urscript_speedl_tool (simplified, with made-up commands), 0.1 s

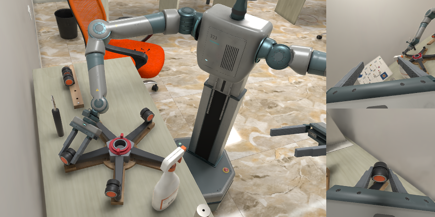R -309 997 720, -44 53 -73, -86 0 51, 56. L 433 626 553, -99 7 -15, -11 41 90, 128. Base. Camera 1092, 6 68 73, 100 -9 0

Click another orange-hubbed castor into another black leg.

right: speedl(in_tool([0.008, -0.001, -0.010, 0.00, 0.00, 0.00]), a=5)
right: rq_move(117)
left: speedl(in_tool([0.000, 0.000, 0.000, 0.00, 0.00, 0.00]), a=5)
left: rq_move(0)
set_base([0.000, 0.000, 0.00])
